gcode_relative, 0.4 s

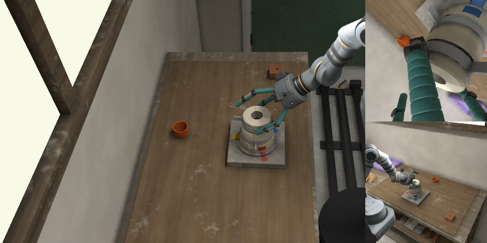R 530 26 182, 78 5 -63, -63 -3 -78, 119. Base. Camera 493 1037 1290, 18 -65 -74, -98 -13 -12

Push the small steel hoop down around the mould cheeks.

G91 G1 X-0.1 Y0.3 Z-6.8 A0.0 B0.0 C0.0 S79.5
